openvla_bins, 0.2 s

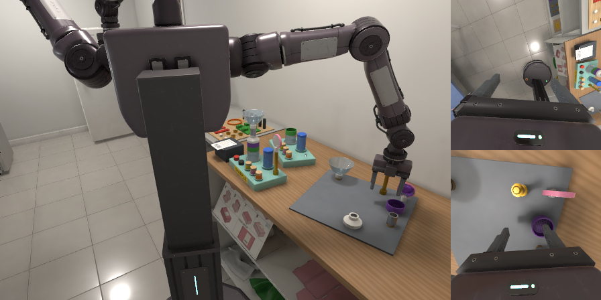R 577 140 974, 4 89 45, 84 21 -50, 72. L -443 -360 1124, 5 90 44, 99 -10 9, 110. Base. Camera 662, -5 -90 -44

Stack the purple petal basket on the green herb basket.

148 140 115 127 129 124 167 128 128 128 128 128 128 255 128 128 128
